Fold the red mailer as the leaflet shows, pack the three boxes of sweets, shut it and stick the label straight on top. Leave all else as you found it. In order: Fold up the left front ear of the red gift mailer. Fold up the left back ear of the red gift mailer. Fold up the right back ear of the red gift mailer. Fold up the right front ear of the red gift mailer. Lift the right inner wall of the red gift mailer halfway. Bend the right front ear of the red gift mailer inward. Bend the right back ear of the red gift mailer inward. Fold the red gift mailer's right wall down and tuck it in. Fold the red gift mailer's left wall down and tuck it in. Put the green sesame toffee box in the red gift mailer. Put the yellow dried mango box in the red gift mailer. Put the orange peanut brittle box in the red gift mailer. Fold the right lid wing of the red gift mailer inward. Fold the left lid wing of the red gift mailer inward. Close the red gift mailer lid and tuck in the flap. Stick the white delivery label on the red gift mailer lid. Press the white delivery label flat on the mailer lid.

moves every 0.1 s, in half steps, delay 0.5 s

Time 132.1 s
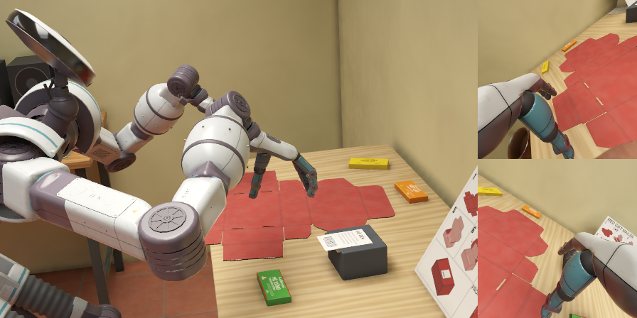C520 R513669636500600499600500500119t521486652i530630654m506630655e457643528 L476677755500600500400500500119t521514652i530370654m506370654e375692807

hold
R500496500 L500498500
R500490500e499510506 L500490500e495482507
R500480500e498516511 L500480500e490464512
R500472500e498508513 L500470500e490454512
R500464498e496496511 L500464500e492452510
R500456500e496486511 L500458500e492446510
R500450502e498482513 L500450500500500498500e494440511
R498452500e498480513 L500448500e496442511
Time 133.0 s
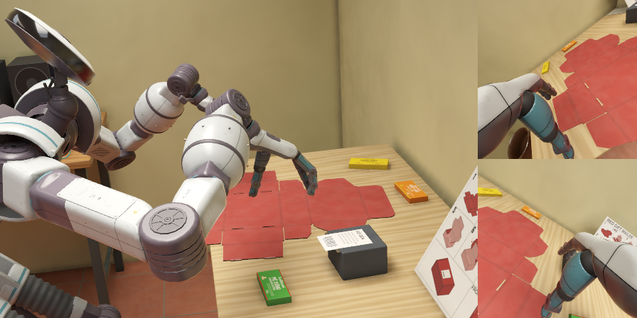C520 R513667636500600499600500500119t521486652i530630654m506630655e457644529 L476676755500600500400500500119t521514652i530370654m506370654e375691808

R500454500500500498500e498478511 L500452500e497446509
R500456500e497476509 L500456500e497450507
R500462500e497474509 L500462500e496456503
R500462500e497472509 L500462500e496456503
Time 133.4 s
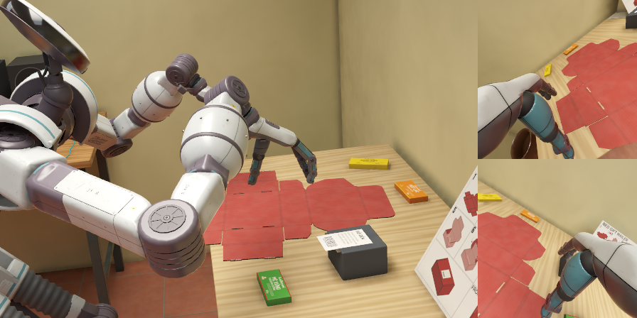C520 R513658636500600500600500500119t521486652i530630654m506630655e456643532 L476667755500600500400500500119t521514652i530370654m506370654e373680810

R500460500e497472507 L500460500e496456503
R500462500e495472507 L500462500e496456503
R500458500e495470507 L500460500e496454503
R500458500e495468507 L500458500e496452503
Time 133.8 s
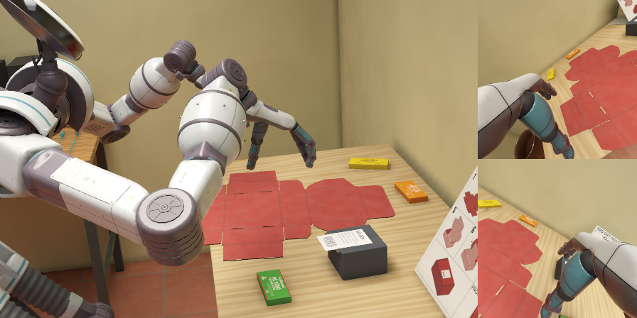C520 R513648636501600499600499500119t521486652i530630654m506630655e456638534 L476657755501600500400501500119t521514652i530370654m506370654e373667812

R500454500e495466507 L500454500e496450503
R500454500e495464507 L500454500e496450503
R500456500e493462505 L500456500e496452501
R500456500e493462505 L500456500e494452501
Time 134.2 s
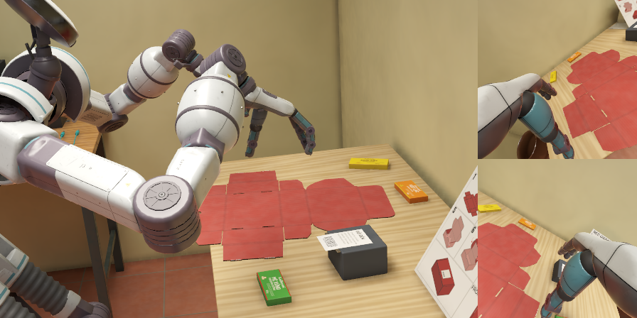C520 R513639636501600499600499500119t521486652i530630654m506630655e455632535 L476648755501600500400501500119t521514652i530370654m506370654e372658813

R500454500500500498500e491462506 L500454500500500498500e494450501
R500454500e491462506 L500452500e494450501
R500454500e489462506 L500454498e494450501
R500454500e487460506 L500456500e494450499
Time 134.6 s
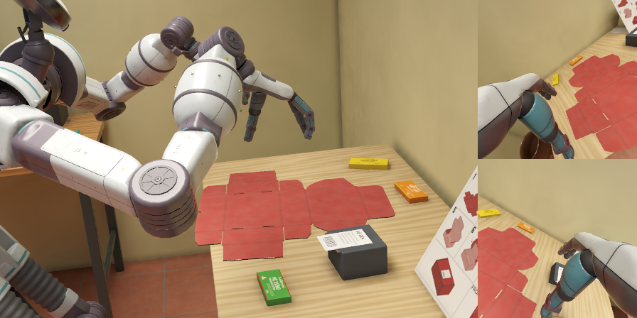C520 R513629636501600499600499500119t521486652i530630654m506630655e454625537 L476638755501600500400501500119t521514652i530370654m506370654e372646814

R498456500e485458507 L500456500e492448499
R498456500e483456505 L500456500e492448499
R500456500e483456507 L500456500e492448499
R500458500e481460507 L498458500e490450500
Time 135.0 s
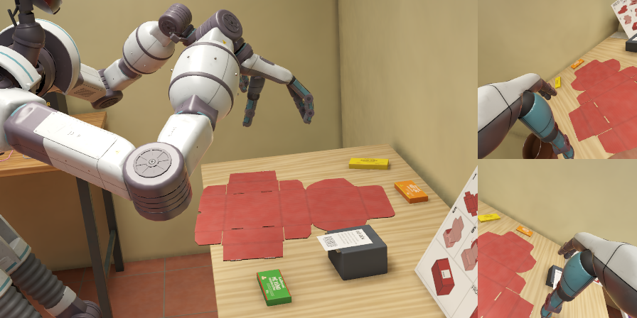C520 R513619636502600499600498500119t521486652i530630654m506630655e452616538 L476628755502600500400502500119t521514652i530370654m506370654e371636814

R500462500e479464508 L500460500e489450498
R500464500e475466508 L500464500e489452498
R500474500e471470509 L500472500e487458496
R500486500500500502500e471476509 L500482500500500502500e487466494
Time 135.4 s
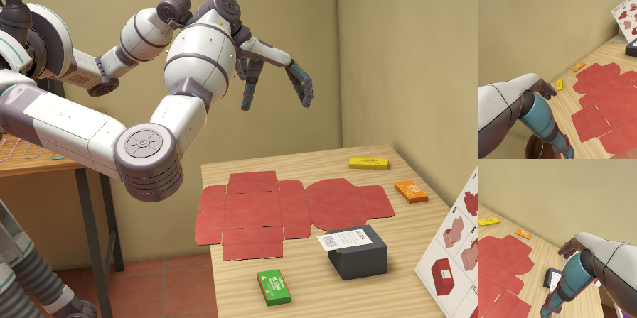C520 R513609636502600499600498500119t521486652i530630654m506630655e449607540 L476618755502600500400502500119t521514652i530370654m506370654e369624814

R500496500e480494512 Le491476497
R502506500500500502500e490512512 L502502500
R502512500e499516506 L502506500
Re502502502 L502496500500500500500
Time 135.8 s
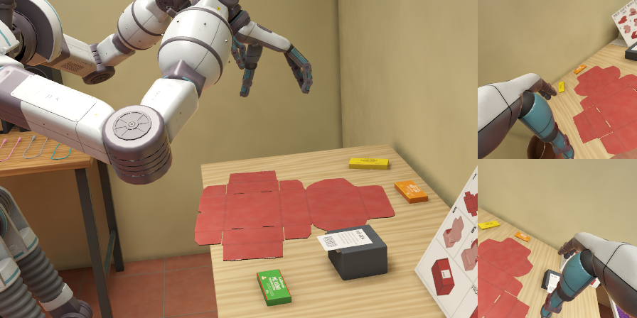C520 R513601636502600499600498500119t521486652i530630654m506630655e445599542 L476610755501600500400501500119t521514652i530370654m506370654e367613814

hold
hold
hold
Li499500500m500504500
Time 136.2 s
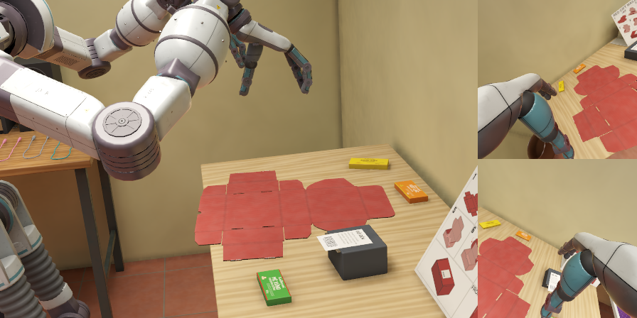C520 R513602636499600499600501500119t521486652i530630654m506630655e440597544 L476610755500600500400500500119t521514652i530370654m506370654e365608813

Li497500500m500529496
Li494500499m501562475
Li493500499m502564452
Lm502541448
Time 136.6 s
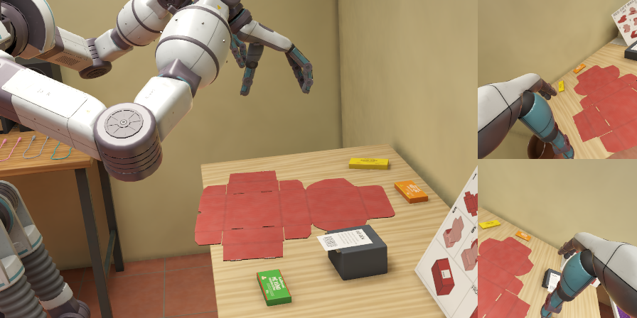C520 R513601636500600499600500500119t521486652i530630654m506630655e440598544 L476610755500600500400500500119t521514652i530370654m506370654e366608813

Lm502516468
Lm501504489
Lm500502493
hold
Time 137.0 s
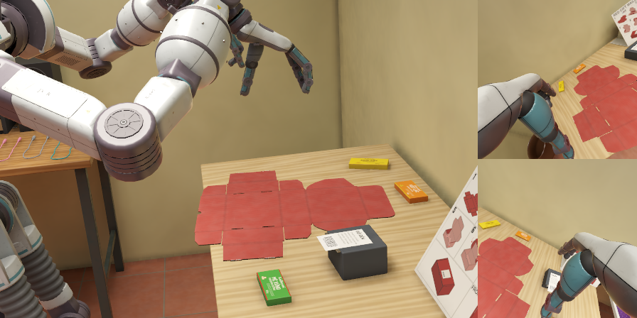C520 R513601636500600499600500500119t521486652i530630654m506630655e440598544 L476610755500600500400500500099t521514652i525371653m506418641e366608813

hold
Ri498500500m500488500
Ri495500500m500458491
Ri493500499m501433464
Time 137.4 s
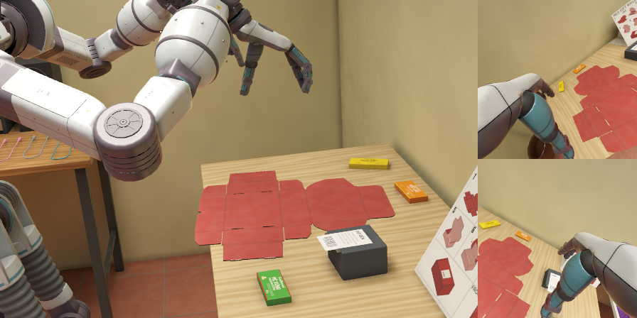C520 R513601636500600499600500500119t521486652i530630654m506630655e440598544 L476609755500600500400500500086t521514652i522371653m508445598e366608813

Ri494500499m503441446
Rm501468455
Rm501491478
Rm501497491
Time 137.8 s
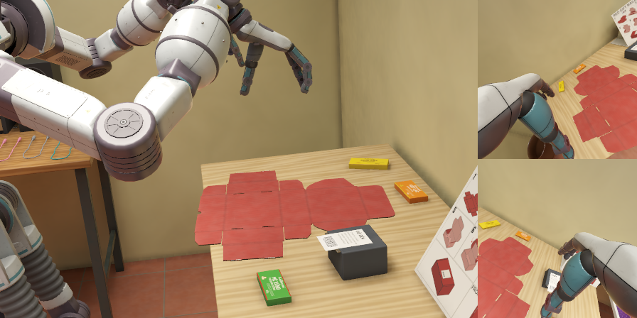C520 R513601636500600499600500500119t521486652i529630654m506623654e440598544 L476609755500600500400500500085t521514652i522371653m508446593e366608813

Rm500500493
hold
hold
hold
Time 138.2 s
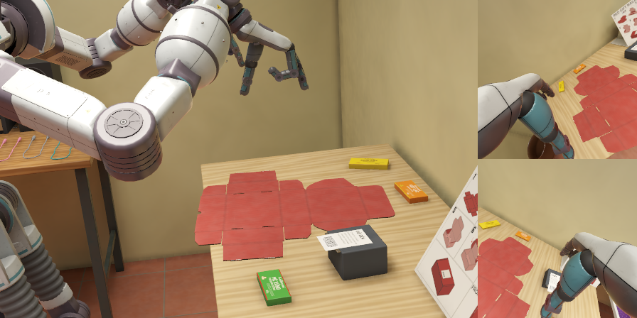C520 R513601636500600499600500500086t521486652i522629653m508555601e440598544 L476609755500600500400500500085t521514652i522371653m508446593e366608813

hold
hold
hold
hold
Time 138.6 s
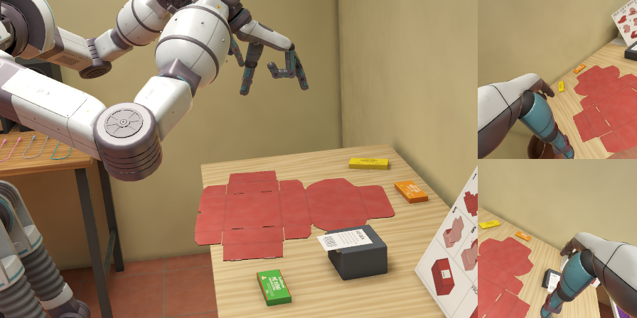C520 R513601636500600499600500500086t521486652i522629653m508555593e440598544 L476609755500600500400500500085t521514652i522371653m508446593e366608813

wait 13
R498504502500498500500i500498501 L500504500500502500500i500503501
R494530511500486500500t500504501i499489502 L497526496500516498500t500496501i499511502
R488556522500470500500t500507502i500486502 L497550492498532498500t500493502i500514502
R483570529500464500500t500510501i500485501 L496564490498538498500t500490501i500514501
R483568529502462498500t500510501i500489500 L498560490498538498500t500490500i500511500
R485570529502462500500t500511500i500490500 L498562490498538498500t500489500i500511500
R485570529502464500500t500510500i500489495 L496562489498538498500t500490500i500511495
R485570529502464500500t500509500i501489489 L496562490498538498500t500490500i501511489
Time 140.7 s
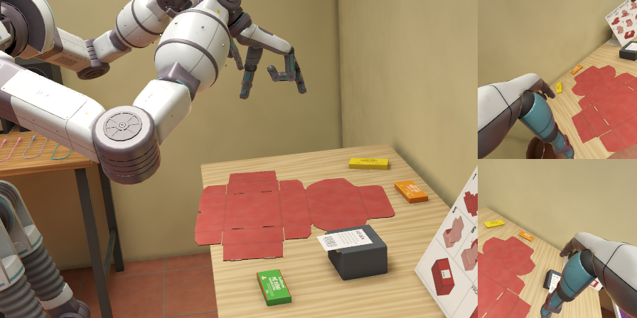C520 R512605638500600499600500508080t521488652i521622654m508555593e439599544 L476613754500600500400500508080t522512652i521378654m508446593e364609813

R484570527502462500500t500509499i502490484e480524489 L498562490498538498500t500490499i502509485
R484570527502462500500t500509495i503492485 L498562490498538498500t500490493i502508485
R485570529502464500500t501509489i502497492 L498562490498536498500t501489486i501503492
R485572529502464500500t502509485i501497497 L496564489498538498500t502490482i501504496
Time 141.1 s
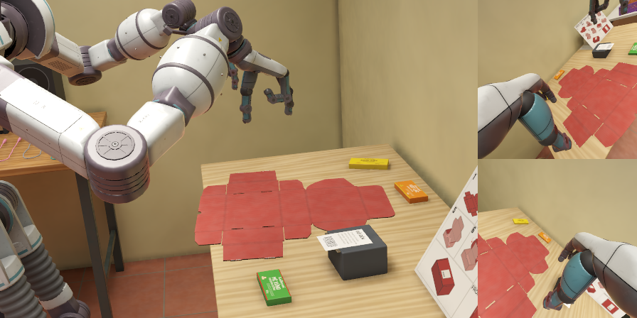C520 R508620644500600499594500535059t522502654i522607655m508555593e434607541 L475627752501600498407502537059t522499653i522394655m508446593e357613812

R485570529502462500500t502509484 L496564489498538498500t501494488
R485570529502462500500t501505491 L498562490498538498500t501496493
R485570529500464500500t500504495 L498560490498538498500t500498500
R485570529500464500500t500499502i500499499 L498562490498538500500i500503499m500500499
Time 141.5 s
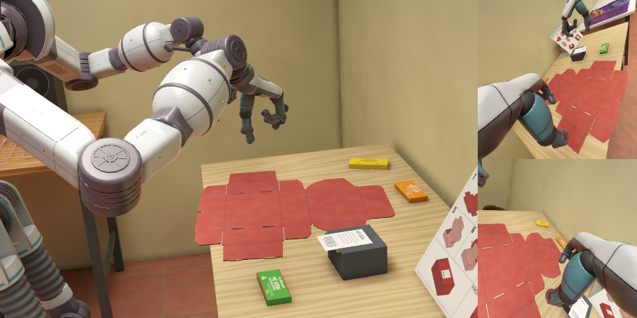C520 R505635650500600499580500560039t522514651i524592637m508555593e430613540 L475640750502600497421504562038t522485650i524408637m508446593e354618810

R485570529502464500500t500501502i500496499m500500498 L498562490498538500500t500501499i500499500m501500500
R485570529502464500500t500501499i500500499m501500500 L498562490498538498500t500500499i500499500
R484570527502464500500t500501499i500499500 L498560488498538498500t500499499i500501500m500500499
R485572529500464500500t500503498i500498500m500500499 L496562489500538500500t500499499i500500501m499500500
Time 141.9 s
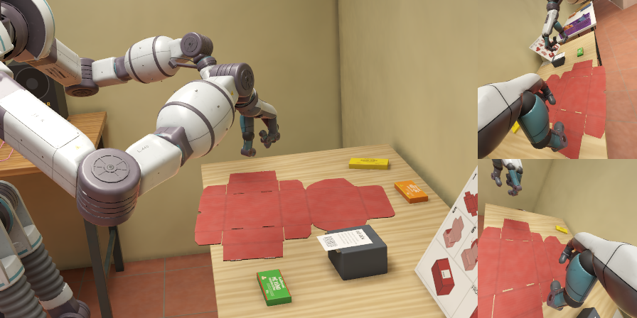C520 R502651657501600500560500580029t524524635i525590635m508555593e428618541 L474654747502600494442506581028t524476634i525410635m508446593e355622807

R485570529500464500500t500501499i500501501m500500501e508514533 L496562489500538498500t501500500i500501500
R485568529500462500500 L498562490498538498500t501499499i500499500m500500501
R486564527502466500500 L498558490498534500500
R491542516500480502500 L499536494500520500500
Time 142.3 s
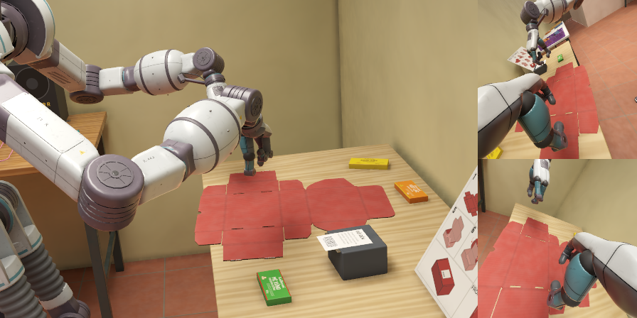C520 R498666663501600500536500593026t524525635i525589634m509555592e427623546 L473667745501600492468508595028t524476634i525410635m509446593e360628803

R497512505
hold
hold
hold
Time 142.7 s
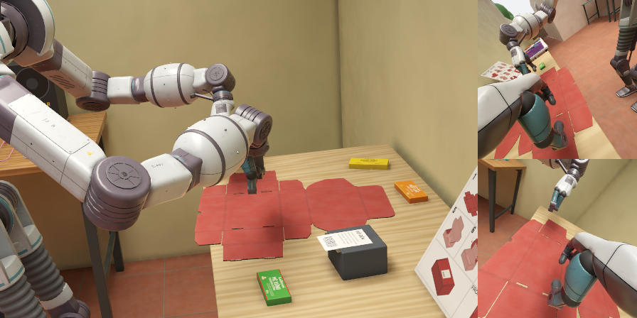C520 R495681670501600500509500600025t524526634i525589635m509555593e429627553 L473681742500600491497509599026t524474634i525411635m508446593e367633798

hold
hold
L500500500
hold
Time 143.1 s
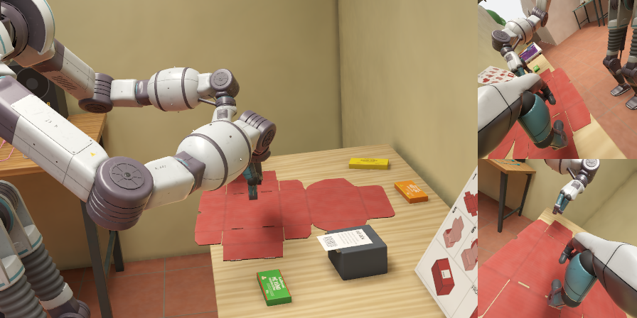C520 R494685671500600500503500600026t524526634i525590635m509555593e429628556 L473684742500600491502509600026t525474633i525410635m508446593e369634796

L500500500500502500500
L500500500
hold
R501506504 L498506500
R497528521 L488538502
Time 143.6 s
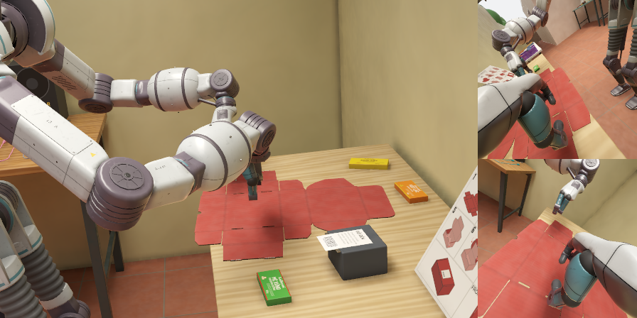C520 R494685671500600500503500600026t524526634i525590635m509555593e429628556 L473684742500600491502509600026t525474633i525410635m508446593e369634796

R495552539500498500500 L476572504498500500500
R492566548 L470590505
R496564547500500498500 L474584504498498498500
R498566535 L484560501
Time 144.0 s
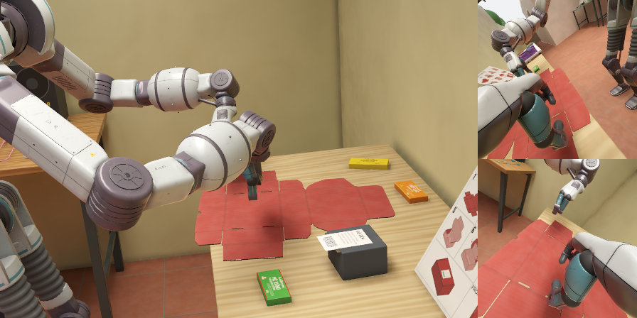C520 R494685671500600500503500600026t524526634i525590635m509555593e429628556 L473684742500600491503509600026t525474633i525410635m508446593e369634795

R496568521 L493534497500500500500
R497552509e493514517 L501520496
R498534502 L501520496
R500526498 L500512498
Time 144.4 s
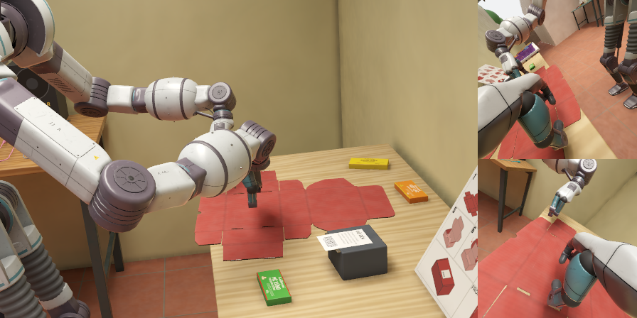C520 R493694678499600500502500600026t524526634i525590635m509555593e429633563 L468697743499599490503510599026t525474633i525410635m508446593e365638794

R500534498
R500534498i499501502 Lt500500501
R500534498
Ri499502503
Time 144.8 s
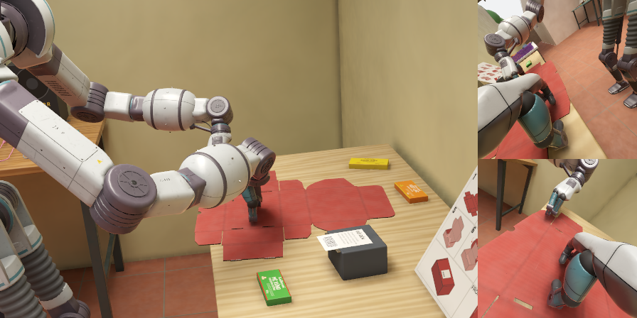C520 R493707684500600500502500600026t524526633i525589635m509555593e428637571 L467706742499599489502511599026t525474633i525410635m508446593e363641792

hold
Rt500499503 Lt501502502
Ri499503504
hold
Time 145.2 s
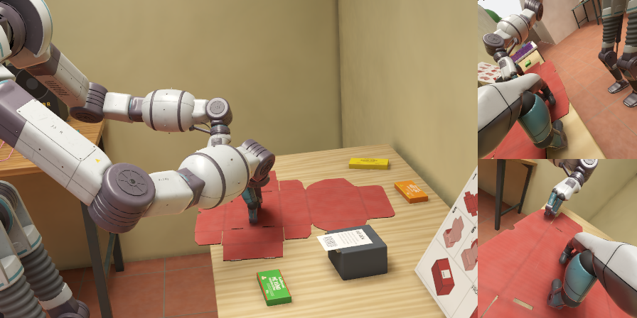C520 R493708684500600501503499600025t524526632i525589633m509555593e427637571 L466707742500599490502510599025t524473632i525410635m508446593e363641791

hold
Ri499504505 L503506493t502502502
Rt500498503 L504504485
Ri498505505 L503504481t502502502
Rt500498503 L503504481494500501500
Ri498506505 L504498489484500501500
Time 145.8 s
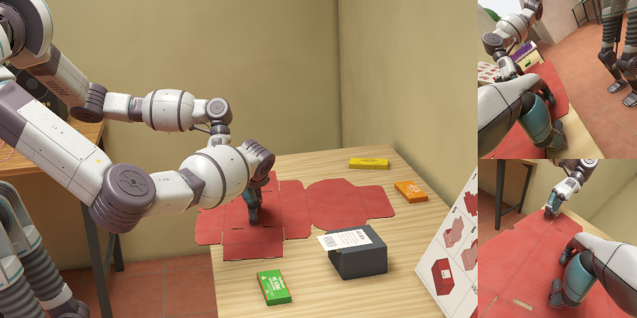C520 R493708684500600501503499600024t524527632i525589633m509555593e428637571 L466707742500600490502510600025t523473632i525410635m508446593e363641791

Rt501498503 L504494497472500501500t501500501
Ri498507505 L504488499470500501500t501498500
Rt501498503 L504482499474500500500t501497499
Ri498508505 L505476495484500501500t500496498
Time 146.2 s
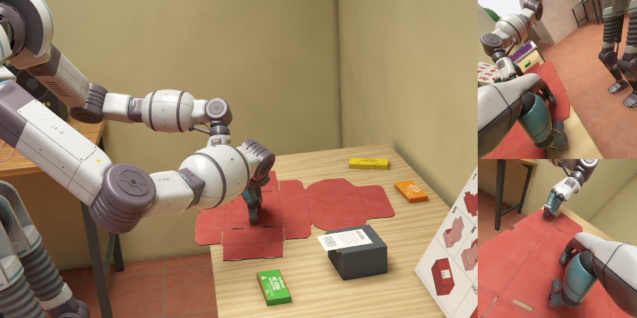C520 R493707684500600501503499600025t524527633i525588634m509555593e428637571 L466707740500600490502510599027t525475634i525410635m508446593e363641791

Rt501498504 L504476489t500495497
Ri498509506 L503474483t500494497
L503474479t499494497
Ri497510505 L504476475t499494497
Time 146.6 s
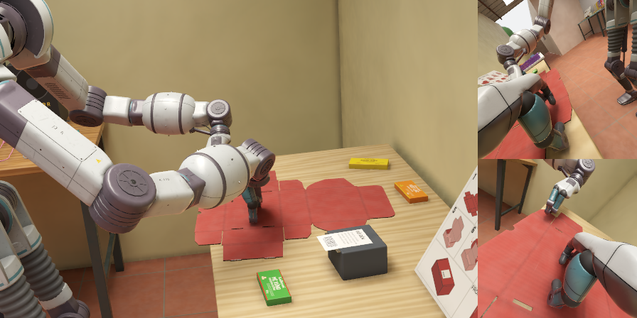C520 R493707684500600501502499600025t524527633i525588634m509555593e428637571 L466704739499596473502527596029t525478636i525410635m508446593e363643789

Rt500498503i497511505 L503478469t499494498
L504482463t499495499
Ri497512505 L505486457
L505496446500500500500
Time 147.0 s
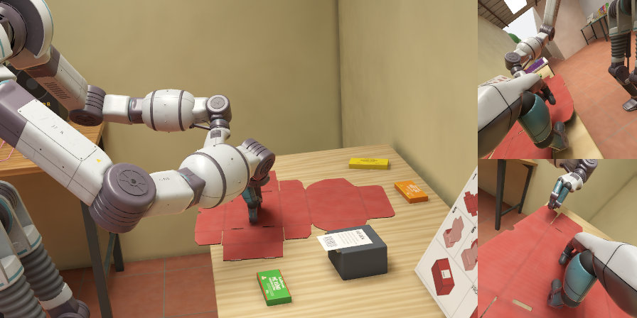C520 R493707684501600501502499600024t524526634i525588635m509555593e428637571 L466698738500595470502530595028t525476634i525410635m508446593e362643790

Rt501497502i498512504 L506508438506500501500
Ri498513504 L505522436511500502500t499502504
Rt501496502i497513504 L506532440513500502500t499506506
L505530444512502500500t499507505
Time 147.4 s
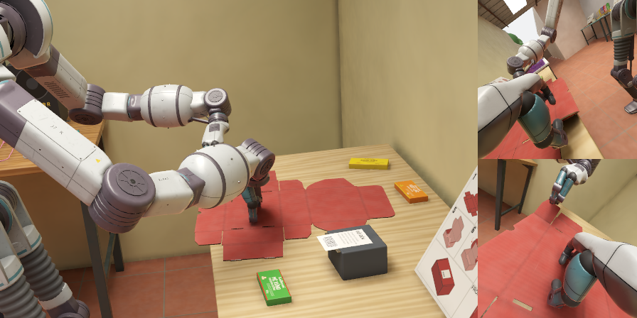C520 R493707684501600501502499600024t524527634i525588635m509555593e428637571 L465691732500595470502530595023t525472630i525410635m508446593e362642790

Rt501495503 L506520450512500500500t499505504
Ri497513505 L502528453510500500500
L503536459
Rt500495503 L505540469502500500500
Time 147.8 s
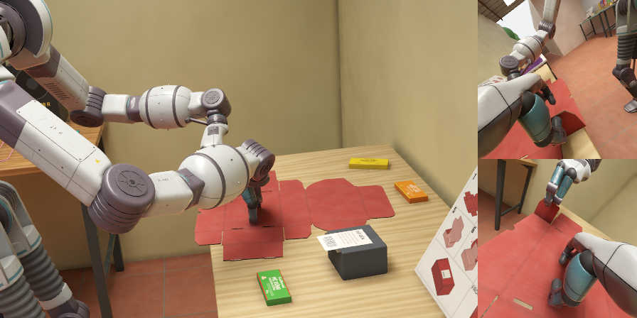C520 R493707684500600501502499600024t524528633i525589634m509555593e427637571 L465692720499597477502523597021t524469631i525410635m508446593e364644788

L504542477t501500499
Ri497513506 L504540485t501499499
Rt500494503 L503534491t501499498
L501526494
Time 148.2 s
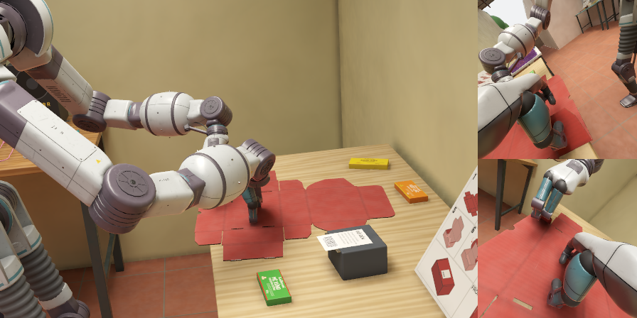C520 R493707684501600501502499600025t524527633i525590634m509555593e428637571 L465697710500599486502514599027t523475636i525410635m508446593e367647784

Lt501499500
Lt501499501
L501514496
Rt499495503 L502480510502500502500
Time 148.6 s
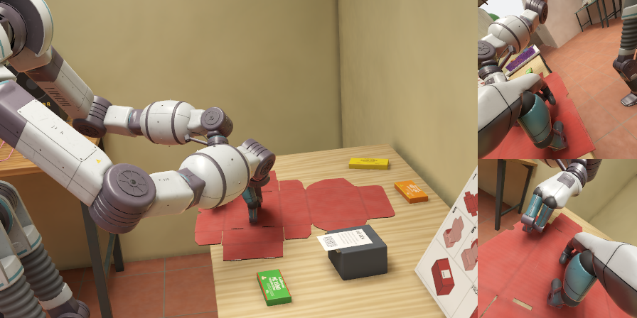C520 R493707684501600501502499600025t525527633i525590635m509555593e428637571 L465704706500599486502514599027t524475633i525410635m508446593e368650780

Ri497514506 L502440526506500501500t502500502
L509412541504500499500t501500502
Rt499494503 L512414547t500500501
Ri497514505 L535432549t499500500
